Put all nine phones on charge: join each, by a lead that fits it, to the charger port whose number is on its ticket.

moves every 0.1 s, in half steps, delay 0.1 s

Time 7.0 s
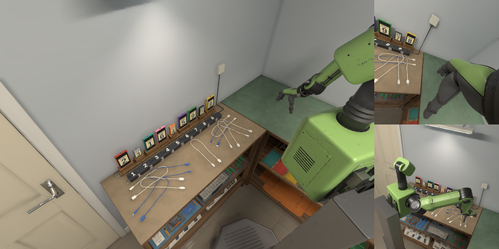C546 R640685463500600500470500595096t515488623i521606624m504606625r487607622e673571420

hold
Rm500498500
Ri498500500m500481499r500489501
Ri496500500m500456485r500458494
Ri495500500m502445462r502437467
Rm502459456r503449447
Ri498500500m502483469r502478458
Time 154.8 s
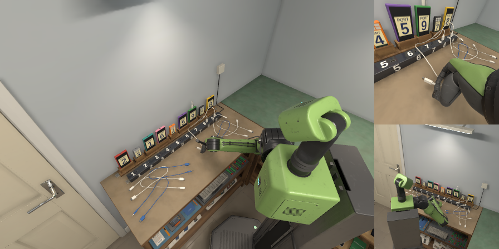C546 R522753436462592500536515592000t518541606i519554608m506544564r490543557e603721417

R500464500e500464500
R500450500e499456502
R500442500e498452503
R500444500e498452503
R500450500e499452502
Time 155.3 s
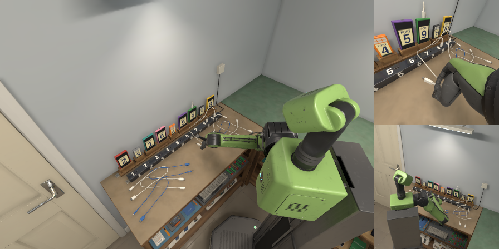C546 R522741436462592501536514592000t517541606i519554608m506545563r490543556e603712417

R502452501e502452501
R502452501e502452501
R500452500499500502500e502452501
R500454500e500454500
R500456500e501454498
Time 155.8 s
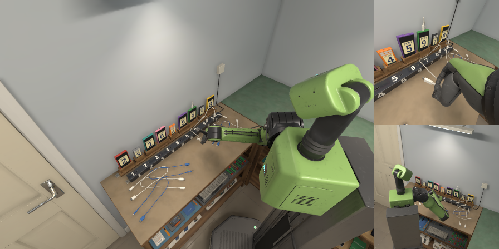C546 R522728436461592501536514592000t517541606i519554608m506545563r490543556e603697418

R502462501e504454498
R500474500e504466498
hold
hold
hold
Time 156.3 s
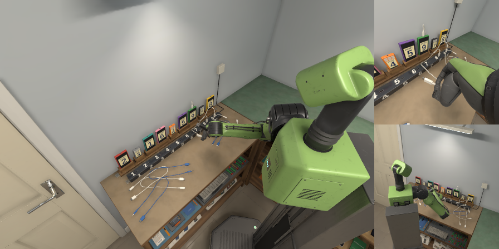C546 R522723436461592500536515592000t517541606i519554608m506545563r490543556e603691417

hold
hold
R499498506505488503500
R497498512511474509500
R497498517517458510500
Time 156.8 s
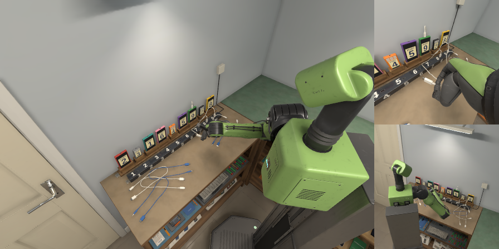C546 R521722437460592501531513594000t517541606i519554608m506545563r490543556e604690418

R496496519519448511500
R493494519520440510500t502515490i503486490
R490494517520436505500t503517488i504484488
R488494516520434502500t503519487i504482487
R487496518517434499500t503520486i504481486
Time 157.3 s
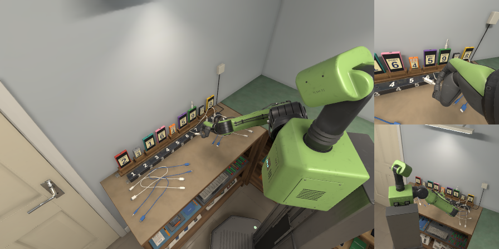C546 R519721441455589495482497598000t518541606i519554608m506545563r490543556e618672432

R485498517515436495500
R484500516513436494500
R483500518510438492500
R485500517507440492500t503520485
R486498515502442492500
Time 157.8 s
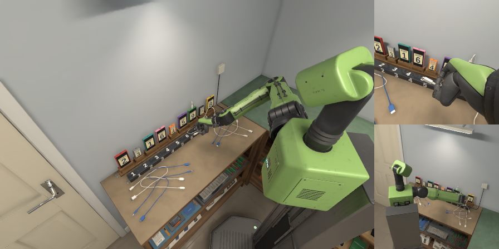C546 R516721446468593481428489568000t518542606i519554608m506545563r490543556e610640451

R488494516501444491500
R493490516497446489500
R497488517495450488500
R500488512497460489500
R500488507498474492500
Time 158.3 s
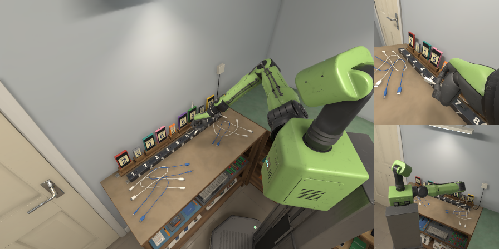C546 R515720449486594470406496533000t518542606i519554608m506545563r490543556e597625456

R501492503498486496500
hold
hold
hold
hold
hold
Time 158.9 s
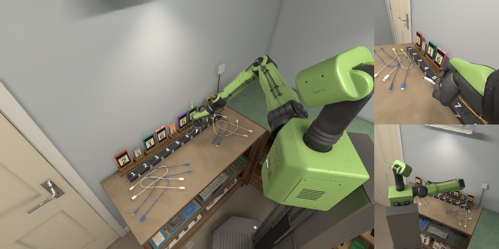C546 R516718450491594468403499524000t518542606i519554608m506545563r490543556e592620456

R503500499502494508500
R507500500502488520500
R511504497504482533500
R510506494504478544500
R510508492506476552500
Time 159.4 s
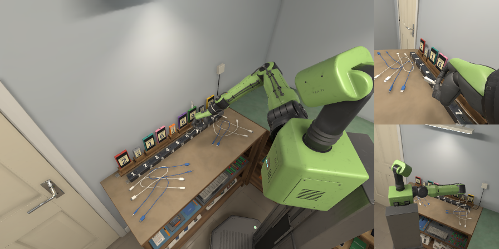C546 R516719450479593468403483515000t518542606i519554608m506545563r490543556e601628455

R509510489507476555500
R510514487508480556500
R510522487510488557500
R509538485512498558500
R510554480512508554500
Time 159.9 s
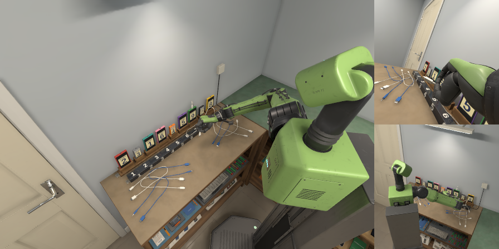C546 R517722447442575469422438496000t518542606i519554608m506545563r490543556e616657443

R508568475512516535500
R503576472512522512500
R500578472511524493500
R500574472510524483500
R499566471509524473500
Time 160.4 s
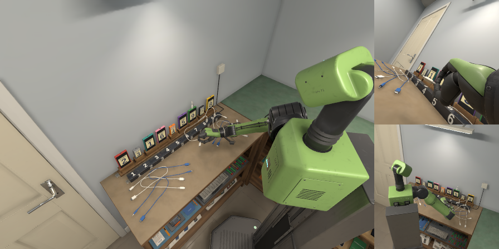C546 R518740441426566487433426500000t518542606i519554608m506545563r490543556e617680424

R495558469509524466500
R492554467508524463500
R488550465509524466500
R489540468506520474500
R490528473505512480500
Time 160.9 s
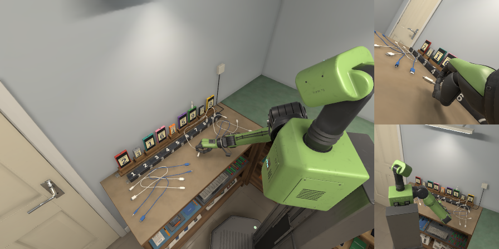C546 R516756433449586507415448512000t518542606i519554608m506545563r490543556e620688412

R496514484503506488500
hold
R502500501500500500500
hold
hold
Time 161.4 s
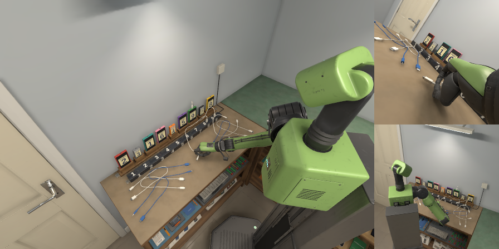C546 R516758431453588510413453514000t518542606i519554608m506545563r490543556e620689410

hold
hold
R499498497
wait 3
R501498498t503517487i504483487
R503496499t501506496i501494494m500499504r500498504
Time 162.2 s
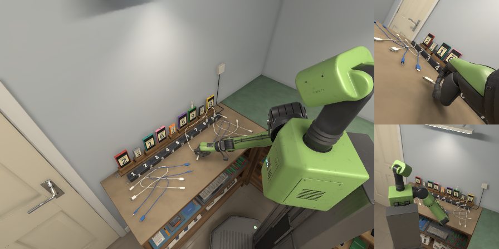C546 R516758431453588510413452514000t518542606i519554608m506545563r490543556e620689410

R505490499500498500500t500493500i499506499m500500507r500498507
R507484500499498497500t500487502i499511500m500499507r500499507
R513474510498496496500t500485503i499512501r500499506
R517468522498494496500t499491502i499507501m500500502
R518468532498494496500t500498499m500499504
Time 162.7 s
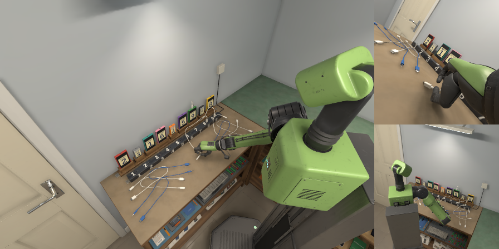C546 R518755432455589508412454513008t518531607i518564608m506544570r490541564e622686413

R515474534498496496500i500499500
R507484523
R504494509
R500500500500500500500
hold
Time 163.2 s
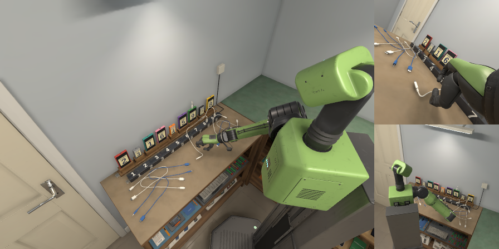C546 R521749438457590505411456511010t518529606i518565608m506543574r490540566e624678423

R500500500
hold
hold
hold
B500500503
B500500509
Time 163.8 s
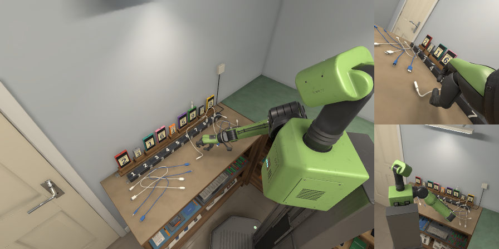C546 R521749438457590505411456511010t518529606i518565608m506543574r490540566e624678423

B500500520
R498500499 B500500531
B500500542
B500500551
R500498497 B500500559
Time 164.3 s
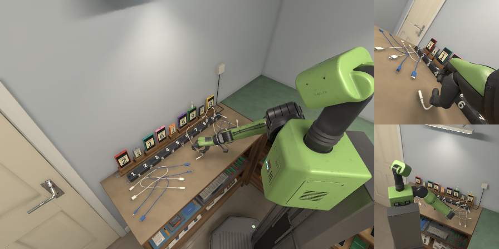C546 R512749431456590502410456504010t518529606i518565608m506543574r490540566e616678424

B500500566
B500500573
R499500499 B500500578
B500500582
B500500584
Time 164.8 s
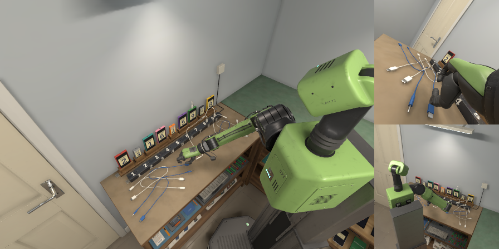C546 R487749404457590490412456480010t518529606i518565608m506543574r490540566e586678425

B500500585
B500500585
B500500583
B500500580
B500500575
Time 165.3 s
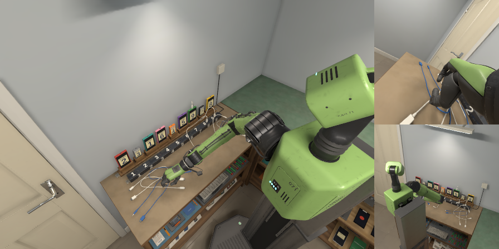C546 R470749371462590479421456457010t518529606i518565608m506543574r490540566e563678420

B500500569
B500500562
B500500553
B500500544
R500500502 B500500534
